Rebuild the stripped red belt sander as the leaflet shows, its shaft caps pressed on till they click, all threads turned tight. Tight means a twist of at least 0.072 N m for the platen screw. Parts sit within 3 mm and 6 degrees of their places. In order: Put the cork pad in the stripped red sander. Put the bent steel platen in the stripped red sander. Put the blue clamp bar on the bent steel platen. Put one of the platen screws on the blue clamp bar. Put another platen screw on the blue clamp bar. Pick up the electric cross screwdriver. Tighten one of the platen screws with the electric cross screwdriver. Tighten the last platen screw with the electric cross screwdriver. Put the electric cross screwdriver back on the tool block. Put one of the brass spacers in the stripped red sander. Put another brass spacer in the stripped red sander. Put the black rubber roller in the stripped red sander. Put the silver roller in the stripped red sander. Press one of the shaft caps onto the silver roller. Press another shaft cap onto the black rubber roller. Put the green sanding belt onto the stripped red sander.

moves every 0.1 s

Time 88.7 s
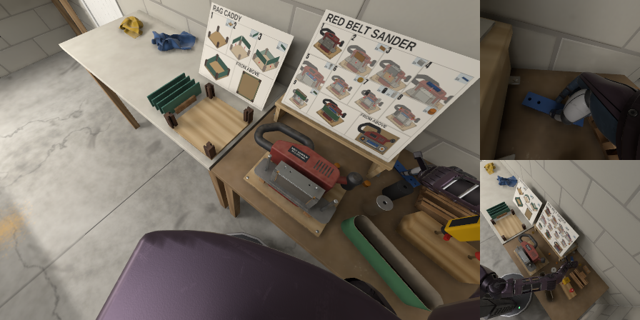C562 R655653319493593537597498524008t512524604i513550604m506538553r492535548l482534543e610571251 E519561

R499483500t502508498i501495499r500501499
R499485499t503507498i501496499
R499489500t502510498i500493498
R499493499t502511497i501491497
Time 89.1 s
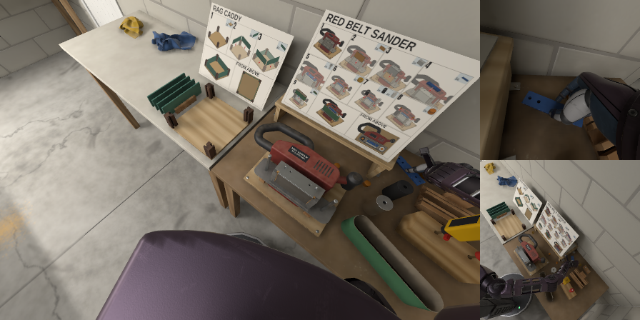C562 R655648319493593537597498524008t513524604i513551605m506538553r492536547l482535543e612567249 E519561

R499495500t502513496i502489496
hold
Rt502515496i502487496
Rt502516495
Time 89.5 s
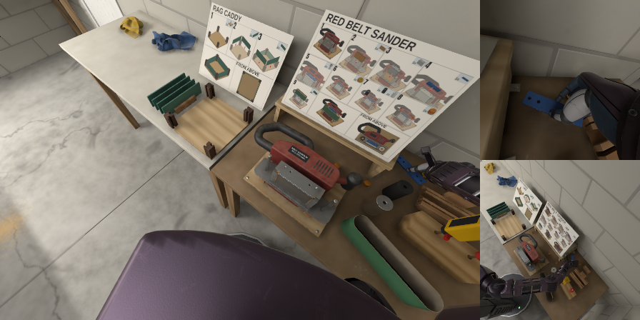C562 R655647319493593537597498524008t513524604i514550605m506538553r492536547l482535543e612567249 E519561

Ri501487495
Rt502513496i501490496
Rt502510498i501493498
Rt502507498i500496499
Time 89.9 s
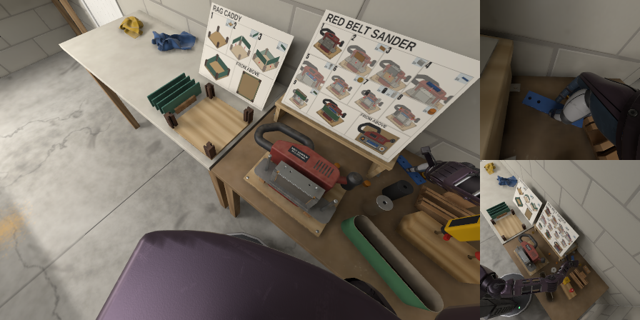C562 R655647319493593537597498524008t513523605i513550605m506538553r492536547l482535543e612567249 E519561

R500501499t502505499i500498500m500499502r500500501l500500501
R503506499500502500500t499503499i500498499m500499503r500499502l500499502
R505509500500503500500i500499500m500499504r500499503l501499503
R506510500500503500500t499502500m499499504r500499503l501499503
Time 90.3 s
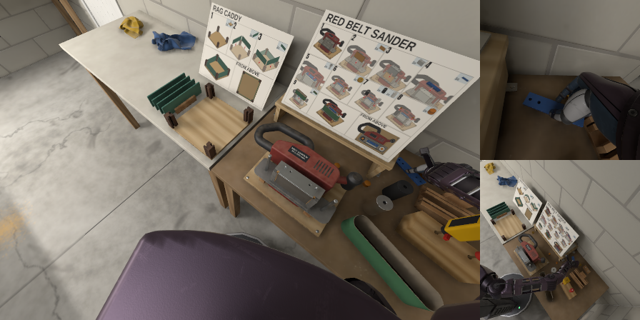C562 R657650319493593537598498522008t512524604i513552605m506537556r492535550l482534545e611569251 E519561

R505509500500503500500t500503499i500497499r500499503
R503507500t501504499i501496499r500500501
R501505500
R500504499t501505499i501496499
